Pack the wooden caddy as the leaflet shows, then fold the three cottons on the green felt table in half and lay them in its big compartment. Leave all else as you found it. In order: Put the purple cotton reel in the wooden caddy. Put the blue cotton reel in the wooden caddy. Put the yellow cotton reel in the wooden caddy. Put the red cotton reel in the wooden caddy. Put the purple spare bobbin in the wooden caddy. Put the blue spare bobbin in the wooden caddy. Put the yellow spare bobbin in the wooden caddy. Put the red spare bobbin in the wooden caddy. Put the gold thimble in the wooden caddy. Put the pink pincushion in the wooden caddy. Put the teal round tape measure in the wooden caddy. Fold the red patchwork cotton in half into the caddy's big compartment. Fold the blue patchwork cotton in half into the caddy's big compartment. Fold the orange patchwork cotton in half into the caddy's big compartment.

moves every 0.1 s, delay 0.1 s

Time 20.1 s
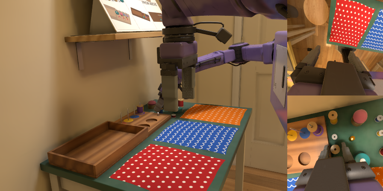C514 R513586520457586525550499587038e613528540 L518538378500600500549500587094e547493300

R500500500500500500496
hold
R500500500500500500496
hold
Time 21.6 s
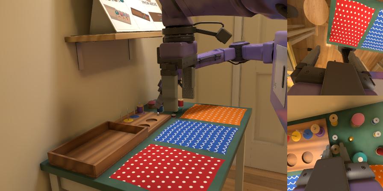C514 R513579520457586525550499587029e613525540 L518538378500600500549500587094e547493300

R480475483
R472479477
R467482474
R468485475
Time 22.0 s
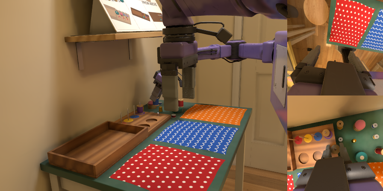C514 R506570513457587525550499587029e602522537 L518538378500600500549500587094e547493300

R470489480
R471492487e471501486
R473496494e476503487
R474498499
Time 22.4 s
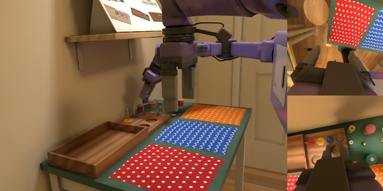C514 R494566506457587525550499587029e591522531 L518538378500600500549500587094e547493300

R478499502
R481499502
R486499501
R490500501
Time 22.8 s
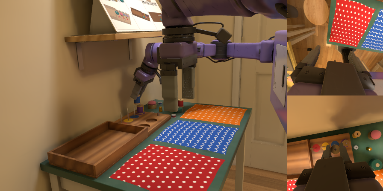C514 R486566506457587525550499587029e586521528 L518538378500600500549500587094e547493300

R495500501
R497500501
R499500500
R500501500
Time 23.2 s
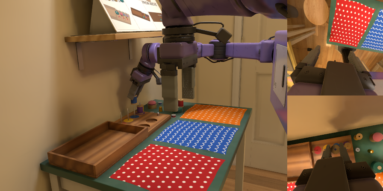C514 R484566507457587525550499587029e584521527 L518538378500600500549500587094e547493300

hold
R500501500
hold
hold
hold
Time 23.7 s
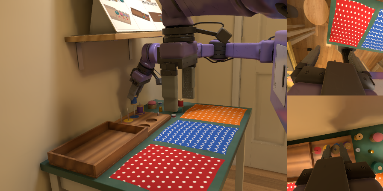C514 R484566506457586525550499587029e584521527 L518538378500600500549500587094e547493300

R500501500
R500502501
R500503501
R500503500
R500503500
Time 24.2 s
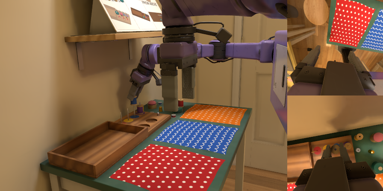C514 R484567507457587525550500587029e584522527 L518538378500600500549500587094e547493300

R500504500
R500505500
R501506500
R501507500
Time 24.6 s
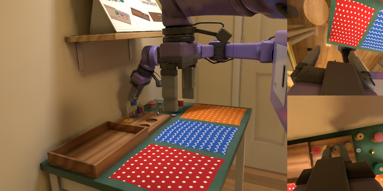C514 R484569507457586525550499587029e584522527 L518538378500600500549500587094e547493300

R500509500
R500511500e500507500
R500513500e500509500
R500514500
